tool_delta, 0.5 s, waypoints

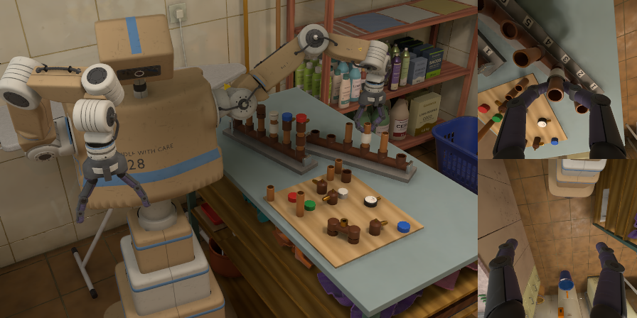R -305 710 932, 0 100 0, 94 0 35, 126, tips 0 -74 146, 0 74 147. L 412 885 1579, -3 100 0, 98 3 19, 16, tips 0 15 144, 0 -18 145. Base. Camera 1826, -2 53 85, 100 4 0

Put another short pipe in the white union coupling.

R500500500 L500500500500500500504t500504500i500497500 B500500500
